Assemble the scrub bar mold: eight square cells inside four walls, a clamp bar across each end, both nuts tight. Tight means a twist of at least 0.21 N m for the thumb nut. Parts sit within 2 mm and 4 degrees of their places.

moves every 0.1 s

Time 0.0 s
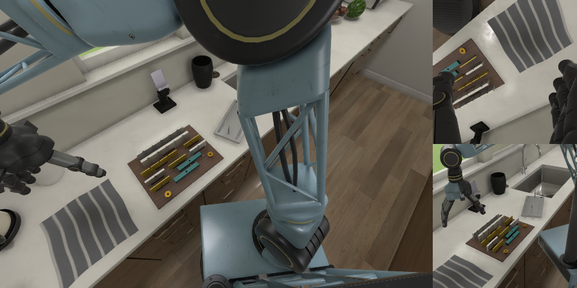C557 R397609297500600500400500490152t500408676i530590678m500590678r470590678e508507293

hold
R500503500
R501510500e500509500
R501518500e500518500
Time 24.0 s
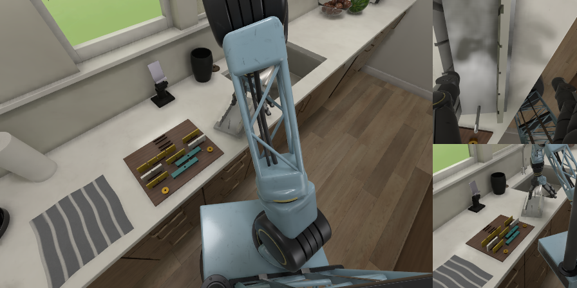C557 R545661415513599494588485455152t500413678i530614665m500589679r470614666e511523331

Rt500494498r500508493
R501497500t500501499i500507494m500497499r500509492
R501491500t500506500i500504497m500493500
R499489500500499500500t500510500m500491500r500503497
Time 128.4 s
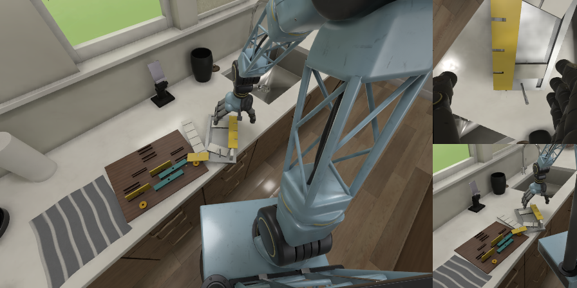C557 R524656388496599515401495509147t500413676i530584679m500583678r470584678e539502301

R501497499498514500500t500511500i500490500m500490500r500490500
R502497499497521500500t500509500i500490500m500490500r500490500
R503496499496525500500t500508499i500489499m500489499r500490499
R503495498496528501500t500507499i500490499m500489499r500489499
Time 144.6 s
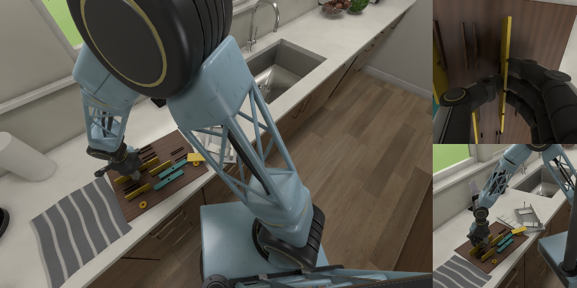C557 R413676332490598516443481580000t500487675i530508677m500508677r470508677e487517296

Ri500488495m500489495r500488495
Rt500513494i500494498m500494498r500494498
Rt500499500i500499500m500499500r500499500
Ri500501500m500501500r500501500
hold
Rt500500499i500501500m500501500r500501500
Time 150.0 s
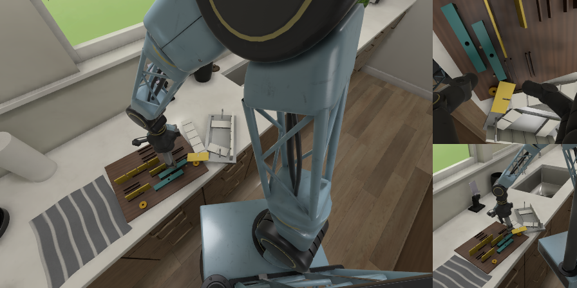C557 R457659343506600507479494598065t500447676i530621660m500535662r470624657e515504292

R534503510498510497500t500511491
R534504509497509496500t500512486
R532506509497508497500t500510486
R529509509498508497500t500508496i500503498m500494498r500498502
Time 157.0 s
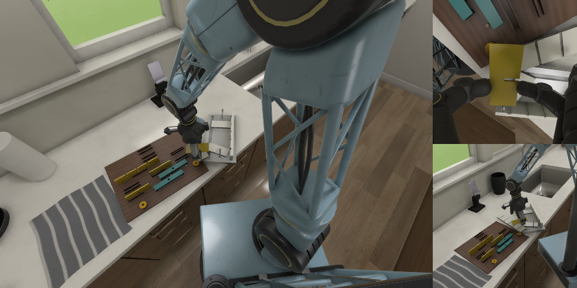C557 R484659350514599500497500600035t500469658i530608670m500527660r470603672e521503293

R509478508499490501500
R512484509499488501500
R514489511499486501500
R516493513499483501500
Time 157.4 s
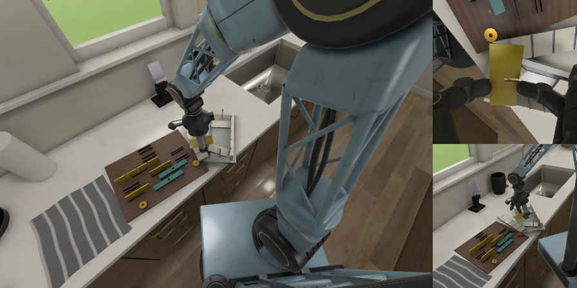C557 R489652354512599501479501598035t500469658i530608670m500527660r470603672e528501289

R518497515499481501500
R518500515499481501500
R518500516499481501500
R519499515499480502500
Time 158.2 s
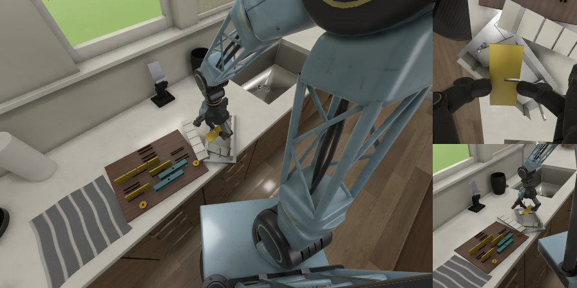C557 R504652366506600502431502572035t500469658i530608670m500527660r470603672e534500291

R519500515499480502500
R519500515499480501500
R518500515499481501500
R518500516499481502500
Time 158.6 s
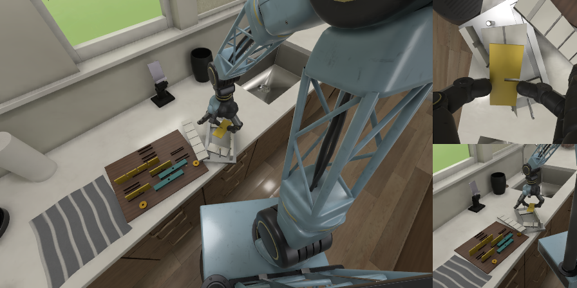C557 R511652372503600502413502550035t500469658i530608670m500527660r470603672e537501294

R519500515499480502500
R518501515500481501500
R517503514500482501500
R515507513499484501500
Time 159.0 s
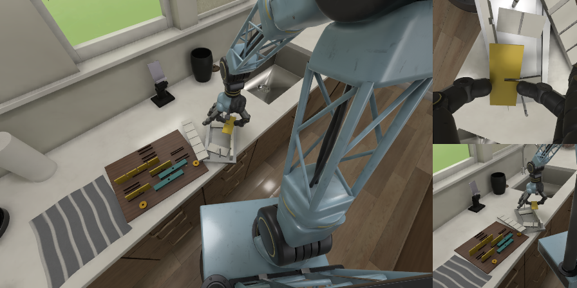C557 R518653378500600501403500525035t500469658i530608670m500527660r470603672e539502298

R514512511499486501500
R512516510499487501500
R510518509500489501500
R506521506500493501500
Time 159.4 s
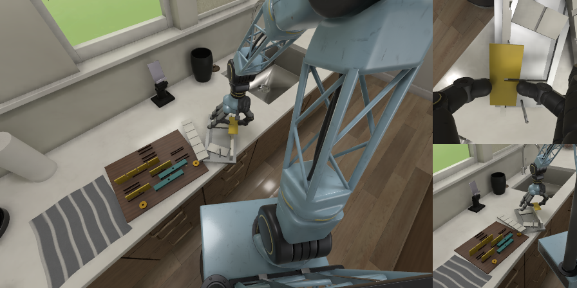C557 R523660382498600500400499508035t500469658i530608670m500527660r470603672e541504306

R503524502
R500519500
R500511499
hold
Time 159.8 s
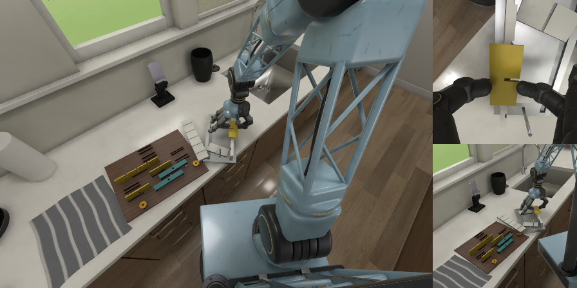C557 R523666382498600500400498507035t500469658i530608670m500527660r470603672e541507312

hold
hold
R500500500
R500502500
R500505500
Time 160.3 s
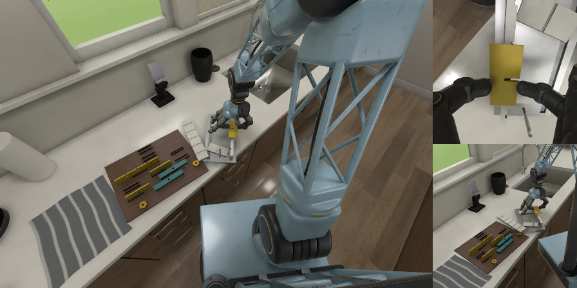C557 R523667382498600500400498507035t500469658i530608670m500527660r470603672e541507312

R500506500
R500506500
R500506500
R500506500
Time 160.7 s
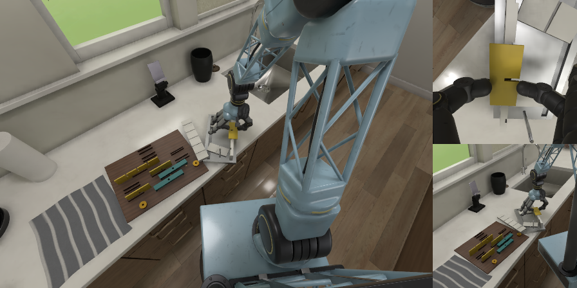C557 R523669382498600500400498507035t500469658i530608670m500527660r470603672e540508314

R500506500
R500504500
R500502500
R500500500
hold
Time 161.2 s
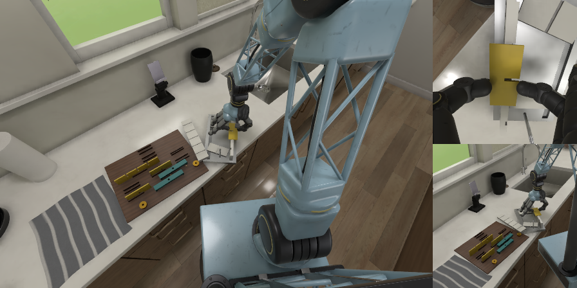C557 R523671382498600500400498507035t500469658i530608670m500527660r470603672e540508316

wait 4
Rt500502499i500503498m500496498
Rt500501500i500501499m500499500
Rt500499500i500501500m500501500
hold
Rt500498500m500502500
Rt500498500i500501500m500502500
Rt500496500i500502499m500505500r500501499
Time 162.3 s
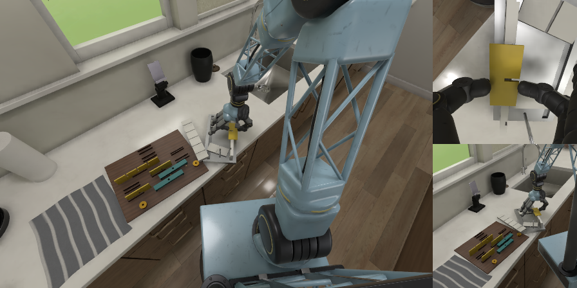C557 R523671382498600500400498507038t500468658i530609670m500529660r470603672e540508316

Rt500496500i500508494m500505500r500511493
Ri500511491r500516490
Rr500517488
Ri500508494r500511491
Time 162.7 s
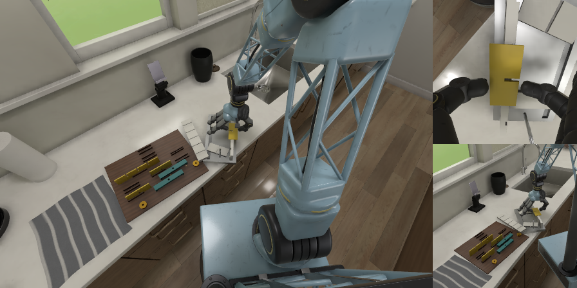C557 R523671382498600500400498507046t500464658i530614666m500533661r470619662e540508316

Ri500506496r500507494
Ri500505496
Ri500506495
Ri500507494
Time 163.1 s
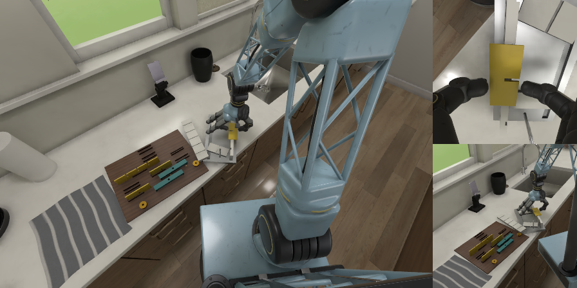C557 R523671382498600500400498507046t500464658i530621661m500533661r470624657e540508316

hold
hold
R500494500
R500486500
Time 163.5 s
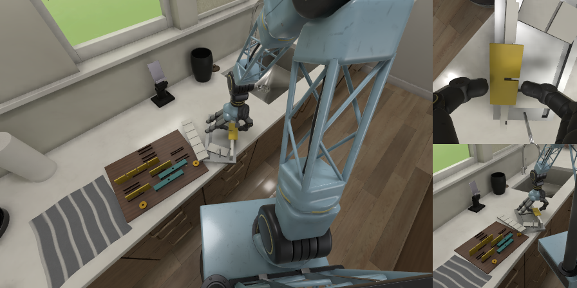C557 R523669382498600500400498507046t500464658i530625657m500533661r470624657e540508315

R500475500
R500468499
R500472499
R501480500
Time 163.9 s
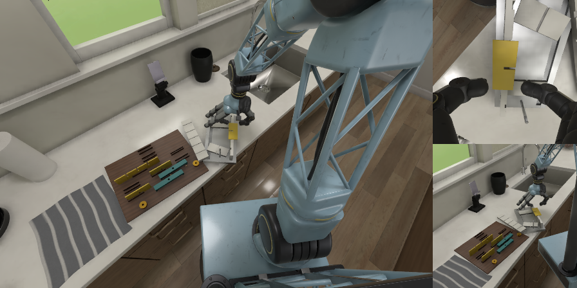C557 R523658382498600500400498507046t500464658i530625657m500533661r470624657e542504306

R500491501
hold
hold
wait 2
Rt500494507i500495504m500507506r500496504
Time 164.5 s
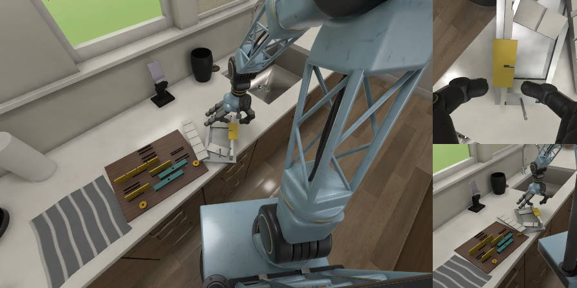C557 R523657382498600500400498507046t500464658i530625657m500533661r470624657e542504305

Rt500477517i500486510m500524516r500485511
Rt500456519i500474517m500544518r500474517
Rt500456513i500473516m500548511r500471517
Rt500463503i500479512r500479511
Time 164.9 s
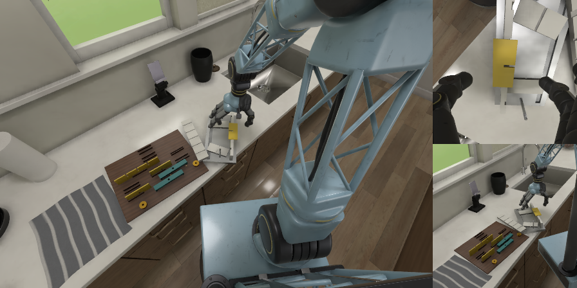C557 R523657382498600500400498507123t500428678i530603672m500575680r470602673e542504305

Ri500488506
Rt500490497m500505499
hold
Rt500500499i500497500m500499500r500498500
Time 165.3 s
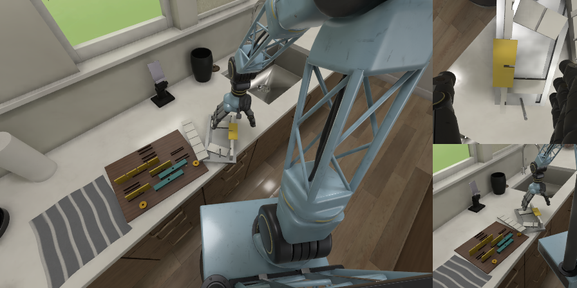C557 R523657382498600500400498507152t500409676i530591678m500590678r470591678e542504305

R501499500500501500500t500504500i500494500m500495500r500494500
R501499500499504499500t500508500i500492500m500491500r500492500
R501498500499510499500t500510500i500491500m500490500r500490500
R502497500499516499500t500510500i500490500m500489500r500490500
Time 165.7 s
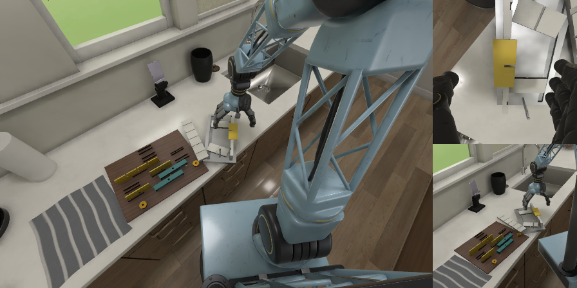C557 R523656382499600499401499513143t500416676i530582679m500582679r470582678e541504305

R503496499499522499500t500509500i500489500m500490500r500489500
R503495498499526499500t500507500i500489500m500490500r500489500
R504495499498529499500t500506499i500490499m500490499r500489499
R504494499498529499500t500506499i500489499m500490499r500489499
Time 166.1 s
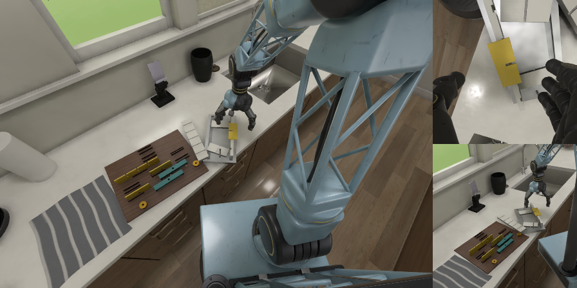C557 R524655382500600498412501547121t500425677i530569678m500569678r470569678e540503303

R504494499498529498500t500507500i500489500m500489500r500489500
R503494499498529498500t500508499i500489500m500489500r500489500
R503495499499529498500t500509499i500489500m500489500r500488500
R504495500499529499500t500510500i500488500m500488500r500488500
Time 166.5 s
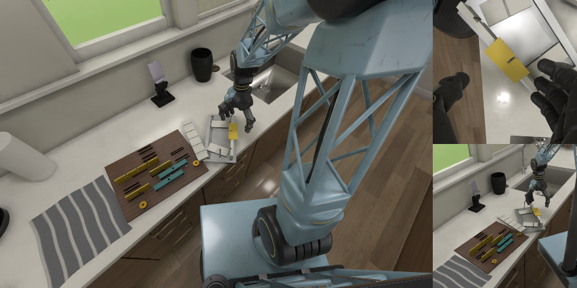C557 R526652381501600495438504579100t500433676i530556678m500556678r470555678e539503302

R504495499498529499500t500510500i500488500m500488500r500488500
R504494499498529499500t500510500i500488500m500488500r500488500
R504495499498529499500t500510500i500488500m500488500r500488500
R505495499497529499500t500510500i500488500m500488500r500488500
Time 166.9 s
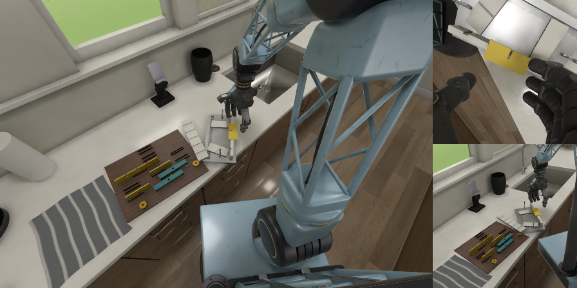C557 R528650381500600493475507597076t500443676i530542678m500542678r470541678e538503301

R505497499496528501500t500510500i500488500m500488500r500488500
R505498500496528502500t500511500i500488500m500488500r500488500
R506498500495528503500t500512500i500488500m500488500r500489500
R507498499494528504500t500512500i500495500m500495500r500496500
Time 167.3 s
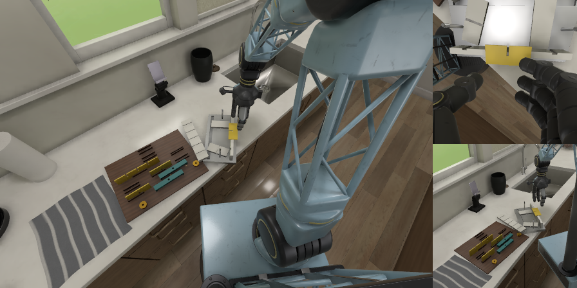C557 R529649381494599488515512598050t500455676i530528678m500528678r470528678e538503303

R507499500494527506500t500512500i500495500m500495500r500496500
R507500499494527507500t500512500i500497500m500497500r500497500
R508501499493527508500t500512500
R508501499493528508500t500501500i500499500m500499500r500499500
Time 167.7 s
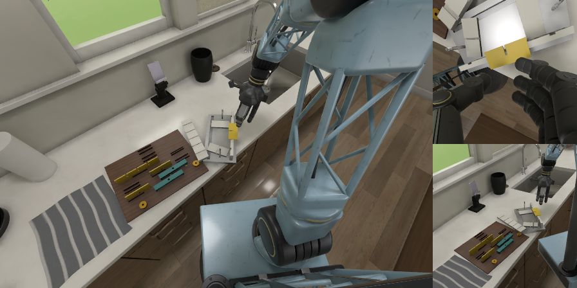C557 R532649380480597485549524584032t500468676i530523678m500524678r470523678e541504305

R508501500493528508500t500503499i500497500m500497500r500497500
R508501498493527508500t500502500i500499500m500499500r500499500
R508502498493527508500t500505500
R507501499493527508500i500501500
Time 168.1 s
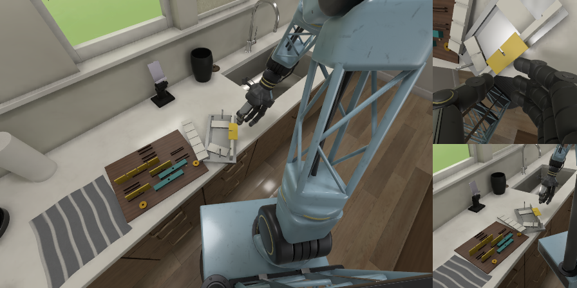C557 R534649379464592487574537556028t500471676i530522678m500522678r470522678e544505307

R507501498493527508500t500499500
R507502498493527509500t500502500i500499500m500499500r500499500
R507504498494525510500t500501500i500501500m500501500r500501500
R507506499494522512500i500499500m500499500r500499500
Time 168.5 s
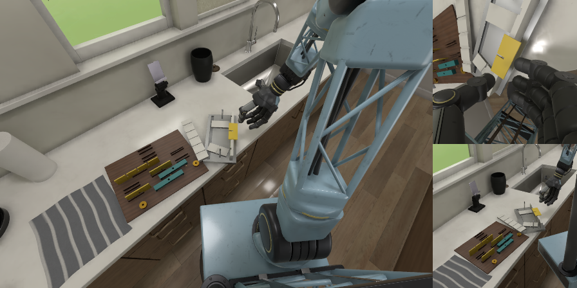C557 R537650379449586495583551522026t500473676i530522678m500522678r470522678e548505309

R506511498494519514500t500504499i500498500m500498500r500498500e510509521
R505515499495516517500t500502500i500501500m500501500r500501500
R503520499497512519500i500501500m500501500
R503523500498508521500
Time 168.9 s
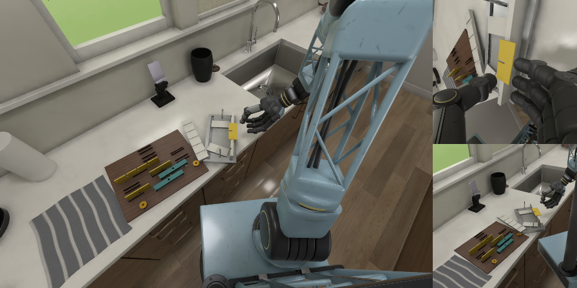C557 R538655379431572503572569499023t500475675i530522678m500522678r470522678e554510320

R502525500499504521500
R500525500500502521500
R498524499501501519500
R496525500501501515500
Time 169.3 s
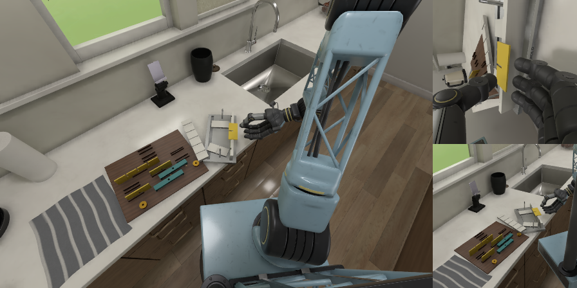C557 R538665379414550506550587496024t500475676i530523678m500522678r470523678e566524339

R494521500501500509500
R494514500500500504500
R496506499
hold
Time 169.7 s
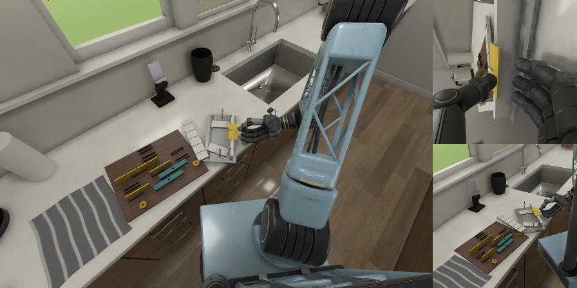C557 R536671379410542507542591497024t500475676i530523678m500522678r470523678e571532348

hold
hold
R499500500
R497499500
R495499500
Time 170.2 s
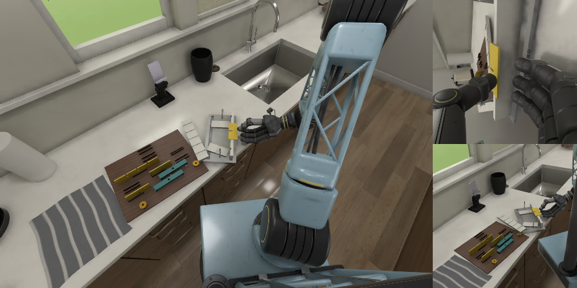C557 R535671379410542507542591497024t500475676i530523678m500522678r470523678e570532347

R494499500
R494499500500501500500
R494499500
R494499500
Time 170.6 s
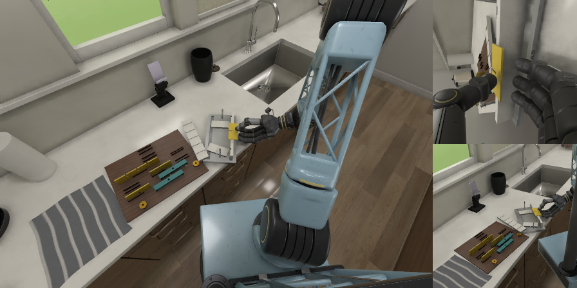C557 R533670379410543507542590496024t500475676i530523678m500522678r470523678e569531347

R494500501
R493500501
R493500500
R494499500
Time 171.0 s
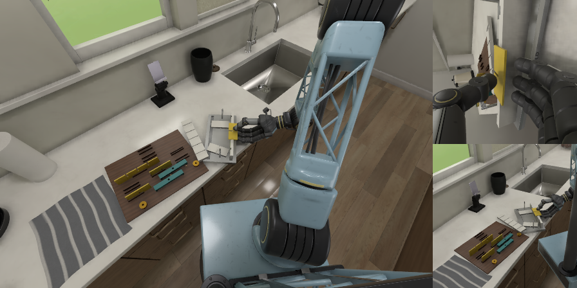C557 R530670379410543507542590496024t500475676i530523678m500522678r470523678e568531347

R494500500
R494500500
R495500500
hold
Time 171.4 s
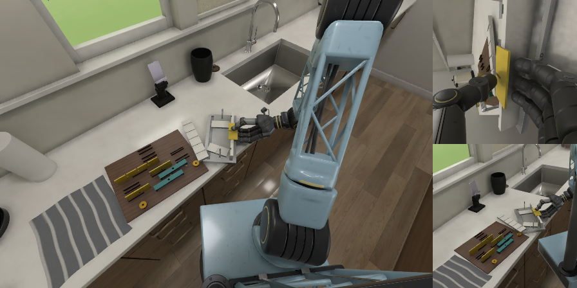C557 R528670379410543507542591496024t500475676i530523678m500522678r470523678e567531347

R499500500
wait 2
Rt500501500i500499500m500499500r500499500
Rt500504500i500495500m500495500r500496500
hold
Rt500504500i500495500m500495500r500496500
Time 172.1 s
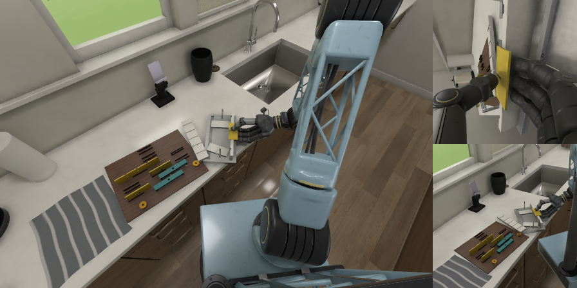C557 R527670379410543507542590496018t500478676i530519678m500519678r470520678e567531347

Rt500504500i500495500m500495500r500495500
Rt500504500i500495500m500495500
Rt500504500i500495500m500495500r500495500
Rt500504500i500495500m500495500r500495500
